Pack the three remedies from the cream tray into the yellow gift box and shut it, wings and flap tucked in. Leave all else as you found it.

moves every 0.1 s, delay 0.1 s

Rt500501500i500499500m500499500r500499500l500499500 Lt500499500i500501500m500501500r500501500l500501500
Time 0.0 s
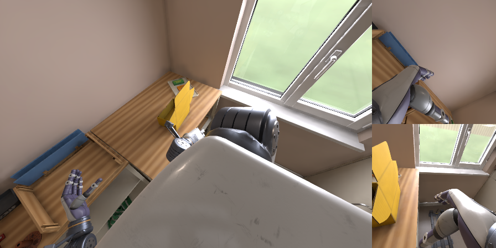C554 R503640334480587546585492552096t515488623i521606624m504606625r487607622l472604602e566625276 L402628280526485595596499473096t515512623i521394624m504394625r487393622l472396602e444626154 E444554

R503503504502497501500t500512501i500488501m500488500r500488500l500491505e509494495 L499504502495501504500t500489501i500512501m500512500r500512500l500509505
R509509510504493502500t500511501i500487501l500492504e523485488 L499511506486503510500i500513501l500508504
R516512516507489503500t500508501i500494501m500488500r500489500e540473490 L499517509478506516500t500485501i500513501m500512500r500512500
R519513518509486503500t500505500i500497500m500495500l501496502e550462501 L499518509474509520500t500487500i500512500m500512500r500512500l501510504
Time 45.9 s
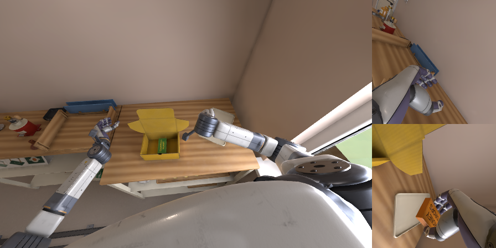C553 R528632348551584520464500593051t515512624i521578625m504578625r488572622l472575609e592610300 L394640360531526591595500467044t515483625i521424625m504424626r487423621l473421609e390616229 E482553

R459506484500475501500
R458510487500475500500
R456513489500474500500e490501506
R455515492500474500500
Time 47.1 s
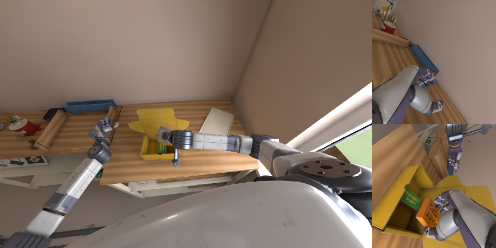C553 R472649339508583555401501513051t515512624i521578625m504578625r488572622l472575609e574613308 L394640360531526591595500468044t515483625i521424625m504424626r487423621l473421609e390616229 E482553

R477510501499488501500e488493512
hold
hold
hold
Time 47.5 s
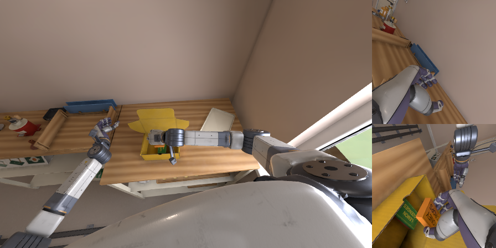C553 R461654338497584554400500494051t515512624i521578625m504578625r488572622l472575609e569611312 L394640360531526591595500468044t515483625i521424625m504424626r487423621l473421609e390616228 E482553

hold
R499510501500499500500
R499522502
R500532502
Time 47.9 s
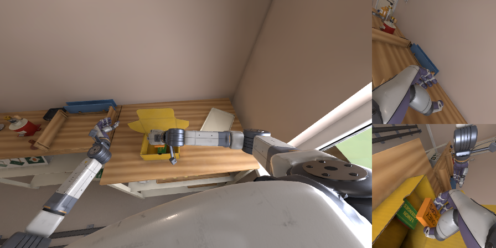C553 R461655339496584554400500494051t515512624i521578625m504578625r488572622l472575609e569611312 L394640360531526591595500467044t515483625i521424625m504424626r487423621l473421609e390616229 E482553

R500535502
R500531502t499509499i500495500
R500524501
R500513501
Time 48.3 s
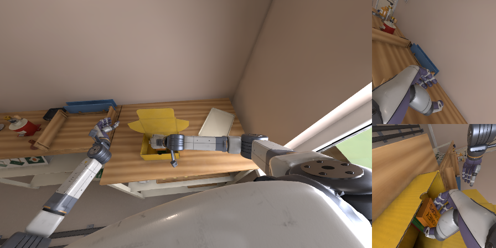C553 R461668340496584554400500493051t515512624i521578625m504578625r488572622l472575609e567615308 L394640360531526591595500467044t515483625i521424625m504424626r487423621l473421609e390616229 E482553

hold
hold
hold
hold
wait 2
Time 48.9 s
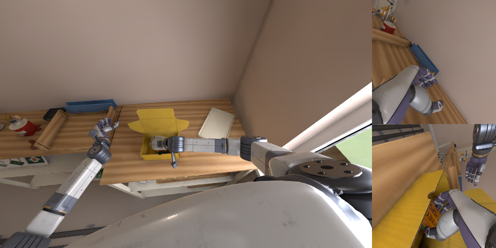C553 R461672340496584554400500493051t514513624i521578625m504578625r488572622l472575609e567616307 L394640360531526591595500467044t515483625i521424625m504424626r487423621l473421609e390616229 E482553

hold
Rt500504500i500497500m500498500
Rt501500500i500499500m500499500
Rt500498500i500502500m500502500r500502500l500502500
Rt500496500i500504500m500504500r500505500l500505500
Rt500491500i500512500m500511500r500514500l500513500
Rt500492500i500510500r500514500l501513500
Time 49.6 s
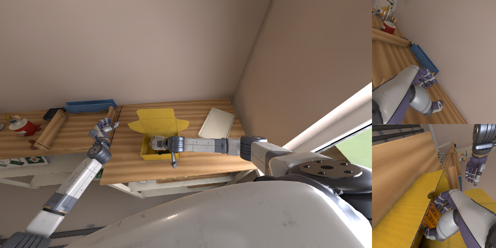C553 R461671340496584554400500493057t515509624i521581626m504581625r488576622l472578609e567616307 L394640360531526591595500467044t515483625i521424625m504424626r487423621l473421609e390616229 E482553

Rt500496500r500512500
Ri500501500
R500491500l500502499
R500475500
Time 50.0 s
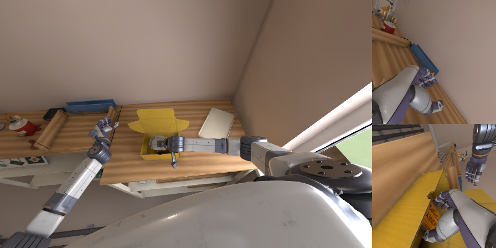C553 R461671340496584554400500493071t515504624i521590626m504590625r487589622l473590609e567616307 L394640360531526591595500467044t515483625i521424625m504424626r487423621l473421609e390616229 E482553

R503459499501502502500
R508450496502506505500l499503499
R518457492503512510500
R529472488505520518500
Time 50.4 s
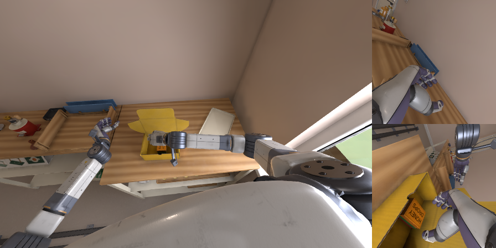C553 R463655339495583556400495499071t515504624i521589626m504590625r487590622l473589609e570613309 L394640360531526591595500467044t515483625i521424625m504424626r487423621l473421609e390616228 E482553

R540487487506525525500e541526435
R545493488506527528500e541525422
R547496492505526530500e535518416
R547499496503525531500
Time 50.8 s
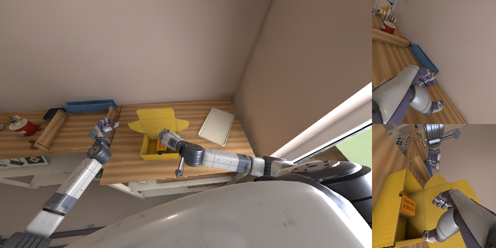C553 R478648335488576564413461530071t515504624i521589626m504590625r487590622l473590609e585621287 L394640360531526591595500467044t515483625i521424625m504424626r487423621l473421609e390616229 E482553

R547502500501523532500
R546503503500521533500
R544504506499519532500
R540505508498516531500e493498450
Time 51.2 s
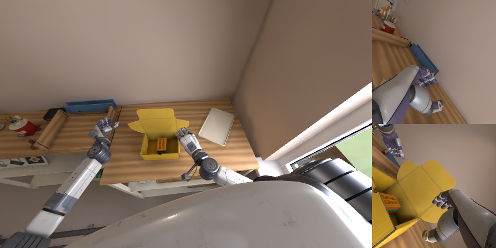C553 R496647336476567570451429551071t515504624i521589626m504590625r487590622l473590609e592625253 L394640360531526591595500467044t515483625i521424625m504424626r487423621l473421609e390616229 E482553

R535504511497515531500e500496478
R532502514496514533500e505497496
R530500518495514536500e503499502
R527499521493513537500
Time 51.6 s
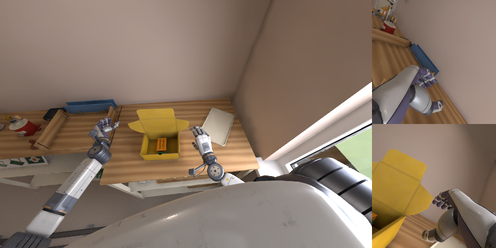C553 R510648341463557573498420561071t515504624i521589626m504590625r487590622l473590609e592624240 L394640360531526591595500467044t515483625i521424625m504424626r487423621l473421609e390616229 E482553

R521497522492513536500
R515496524491513536500
R510494526490514536500
R505493528490515535500
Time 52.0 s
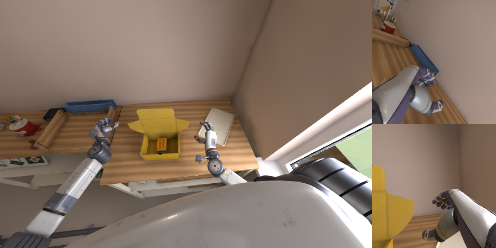C553 R518646350450543576546439565071t515504624i521589626m504590625r487590622l473590609e589626242 L394640360531526591595500467044t515483625i521424625m504424626r487423621l473421609e390616229 E482553

R500492528490516534500 L503500500
R495490527490518532500e457516513 L513500499e511509498
R491490524491518529500e464513522 L522500499e520516497
R490491520492516524500e466510521 L526499499500499500500e524518497
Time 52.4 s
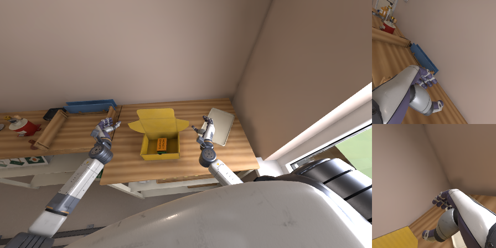C553 R517642362452530582581479555071t515504624i521589626m504590625r487590622l473590609e574632244 L397640360531526591595500467044t515483625i521424625m504424626r487423621l473421609e392617228 E482553

R493494514494513518500e469507512 L521498500e520514498
R496496506e480503505 L512499500
hold
R500500500500500500500 L500500499
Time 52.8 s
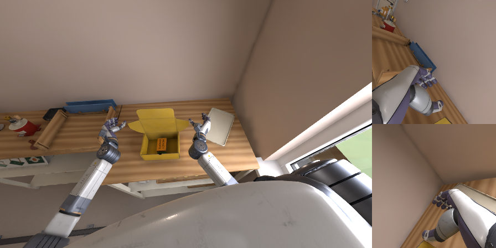C553 R515639367458526587590500543071t515504624i521589626m504590625r487590622l473590609e562635249 L404639360531526592595500468044t515483625i521424625m504424626r487423621l473421609e399623228 E482553

hold
Rt500502500i500499500m500498500r500499499l500499500
R499500500t500512500i500490500m500488500r500489499l500489500 L501500500
R497499499r500489500 L503500500e507504499
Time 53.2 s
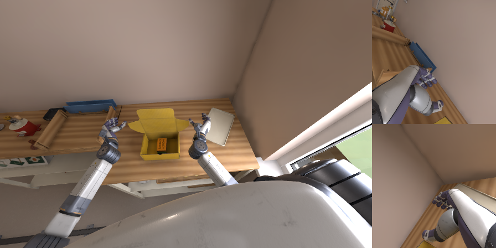C553 R515639367458526587590501543069t515505624i521589626m504589625r488589622l473588610e562635249 L404639360531526592595500468044t515483625i521424625m504424626r487423621l473421609e399623227 E482553

R495499499t500511500i500490500m500490500r500490500l499493499 L505500500e511507499
R495500499t500503500 L506500500e511507499
R495500499t500502500i500497500 L506500501e510506500
R495500500t501503499i500497499m500498499 L505500501e510505500
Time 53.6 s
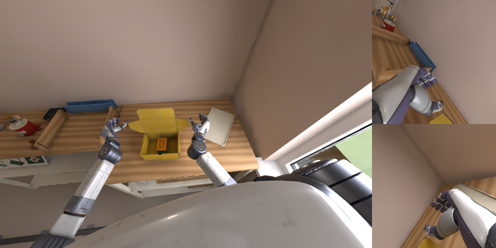C553 R513639366458526587590500543047t515516624i521578626m504577626r488577621l472579609e561635250 L406639360531526592595500468044t515483625i521424625m504424626r487423621l473421609e402625227 E482553

R493500500t501500500i500499500m500499500 L506500500e510505499
R492500499t500501500e500500505 L507500499e511506499
R492499495t500498500e504500505 L508500496
R493500491e506500503 L510500492
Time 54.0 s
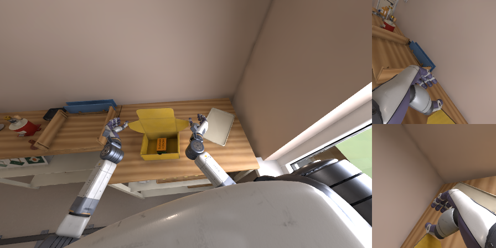C553 R511639366458526587590500543039t515522624i521576626m504576625r488577621l472579609e560635250 L408639360530526592595500468040t515479624i521424625m504424626r487423621l473421609e406627227 E482553

R493500487t500493501e504499497 L510500489t500507500
R492500485t500490502e501499493 L509500487t501510501
R492500485500501500500t500487502 L510500487t500513501
R492501485t500486501 L510501487t501514501
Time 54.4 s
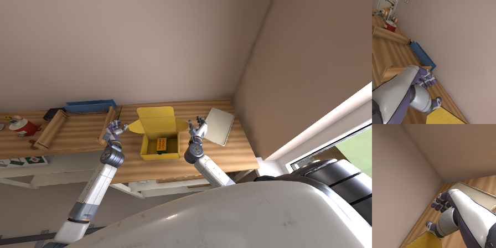C553 R509639361458526587590500544037t515524624i521576626m504576625r488577621l472579609e562635250 L410639355531526592595500468036t515475624i521424625m504424626r487423621l473421609e407627223 E482553

R491501486500502500500t499487500 L511501488500498500500t500514500
R491501486 L511501488t499511500
R490501485500502500500t498492499e496500495 L513501487500498500500
R488501483500502500500t498495499e500501501 L515501485500498500500t498505500
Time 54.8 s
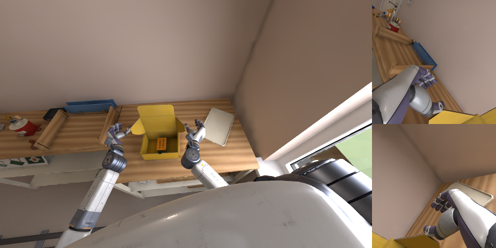C553 R507639355460526588591500542048t516513625i521576626m504576625r488577621l472579609e560635245 L414639350529526592595500470048t516487624i521424625m504424626r487423621l473421609e410629218 E482553

R484500484t498497500e498501503 L518501486
R482500486t499500500e492501500 L519500488t499501500
R482500490500496500500t500501500 L519500493501504500500t499500500
R482500495500490500500t501502500 L518500497501510500500t500499500
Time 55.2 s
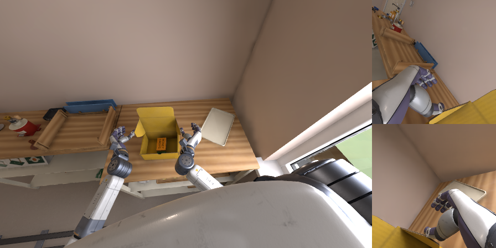C553 R500639349461526588591500541049t513512624i521576626m504576625r488577621l472579609e559635245 L421639344528526592596500471049t514488624i521424625m504424626r487423621l473421609e414630213 E482553

R486500502500481500500t501502500 L515499503500519500500t500498500
R489500507500473500500t502502500 L512499508500528500500t500498500e446474511
R492500510500468500500e551490522 L508500511500532500500t501499500e438465519
R492500511500467500500t502500500e553485531 L506501512500533500500
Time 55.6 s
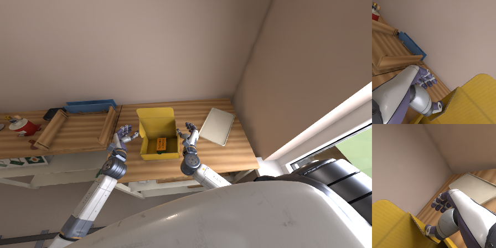C553 R494639350437526573576500565044t514517624i521576626m504576625r488577621l472579609e568634249 L428639346554526580583501444044t514483624i521424625m504424626r487423621l473421609e404626214 E482553

R491499511500467500500e552480541 L506501512499533500500
R491499511500467500500e547476546 L506500512499533500500
R491500511500467500500e539475546 L506500511500532500500t501502500
R491500510500467500500e533471551 L507500511500532500500
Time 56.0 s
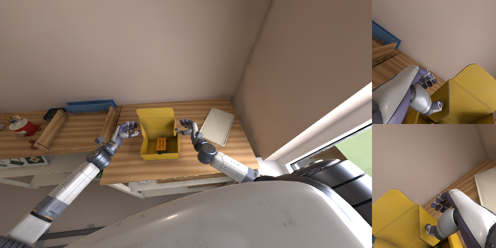C553 R489639352411526537539500592043t515518624i521576626m504576625r488577621l472579609e588627263 L431639349584526548550500413043t514482624i521424625m504424626r487423621l473421609e384610226 E482553

R490500509500467500500t501498501e528465558 L509500510500533500500
R490499509500467500500e520462562 L510499510500533501500
R491500508500472500500t501498501e509466554 L510500508500529501500
R493499506500477500500e502473543 L509499506500524500500
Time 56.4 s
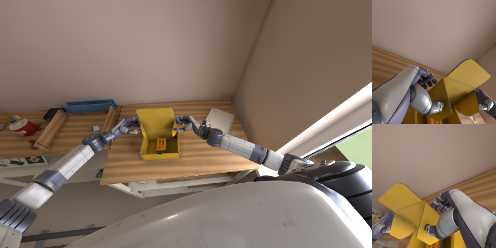C553 R485639354404526494494500600045t515516625i521576626m504576625r488577621l472579609e599614285 L435639352596526507507501400045t515483624i521424625m504424626r487423621l473421609e381602245 E482553

R495500502500485500500 L506499502499515500500
L503499500
Lt501500501
Rt500502499 L501500499501500500500
